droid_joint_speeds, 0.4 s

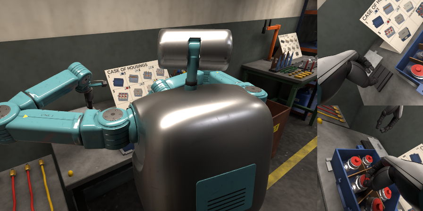R joints 100 9 -92 119 54 -74 71, 384 95 942, 0 1 -100, 72 70 1, 4, tips 16 35 124, 21 56 125, 4 53 125. L joints 107 75 -80 128 72 -80 55, 472 304 1032, 0 0 -100, -100 -1 0, 23, tips 15 -28 124, 21 -65 126, 4 -66 126. Torso joints 248. Base. Camera -394 279 1463, 83 -30 -47, -34 -94 0

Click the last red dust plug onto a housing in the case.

[0.00, 0.00, -0.01, 0.00, -0.01, 0.01, -0.02, 0.93, -0.005, -0.041, 0.013, 0.002, 0.028, 0.010, -0.001, 0.012, 0.005, -0.14, -0.23, -0.04, -0.56, -0.16, 0.15, -0.15, 0.71, 0.000, 0.000, 0.000, 0.000, 0.000, 0.000, 0.000, 0.000, 0.000, 0.000, 0.000, 0.000, 0.000]
